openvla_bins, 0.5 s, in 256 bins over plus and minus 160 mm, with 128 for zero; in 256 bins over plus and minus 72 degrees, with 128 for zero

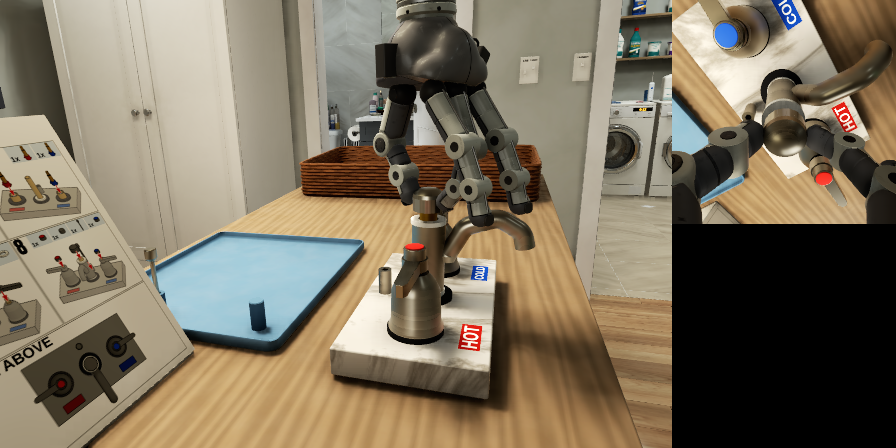R 102 -39 524, 6 96 26, 59 18 -79, 30, tips 0 -27 176, 30 95 176, 0 26 178, -30 94 176. Base. Camera 1117, -5 -96 -28

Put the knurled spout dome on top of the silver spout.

128 131 129 128 128 128 26 128 128 128 128 128 128 128 128 128 128 128 128 128 128 128
